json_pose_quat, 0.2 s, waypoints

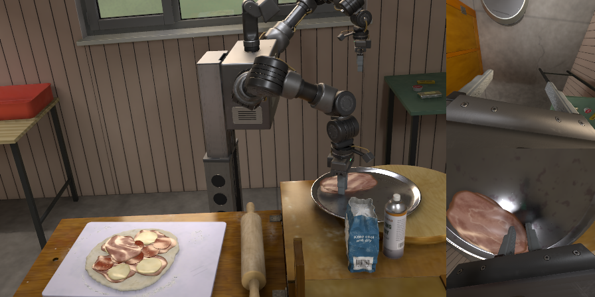R 400 -525 154, 1 2 -100, -25 -97 -3, 22. L 477 297 308, 0 0 -100, 0 100 0, 110. Base. Camera 378 -1933 978, -22 88 -43, 98 20 -9
{"right": {"position": [0.400, -0.525, 0.154], "rotation": [0.013, -0.992, 0.125, -0.004], "gripper": 0.022}, "left": {"position": [0.477, 0.297, 0.308], "rotation": [0.000, 0.000, 1.000, 0.000], "gripper": 0.110}, "base": [0.000, 0.000, 0.000]}

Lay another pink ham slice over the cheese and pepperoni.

{"right": {"position": [0.400, -0.522, 0.151], "rotation": [0.012, -0.992, 0.124, -0.003], "gripper": 0.000}, "left": {"position": [0.478, 0.296, 0.308]}}
